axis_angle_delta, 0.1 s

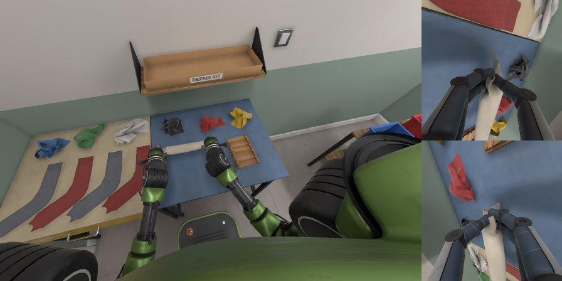R 499 -99 902, 55 0 -83, -83 4 -55, 0, tips 0 -9 145, 12 2 146, -12 6 147. L 500 146 902, 55 0 -83, 83 8 55, 0, tips 0 6 145, 12 -3 146, -12 -7 147. Base. Camera 99 -16 1604, 51 -12 -85, -23 -97 0

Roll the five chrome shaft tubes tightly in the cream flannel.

right position: 0.2 0.0 -0.8; rotation: -0.03 -1.00 0.00 4.5; thumb: 0.0 2.5 -1.4; index: 0.0 -1.9 -1.0; middle: 0.0 -1.9 -1.0
left position: 0.3 0.0 -0.8; rotation: 0.04 -1.00 0.00 4.6; thumb: 0.0 -2.5 -1.5; index: 0.0 1.8 -1.0; middle: 0.0 2.1 -1.1
base: 0.0 0.0 0.0
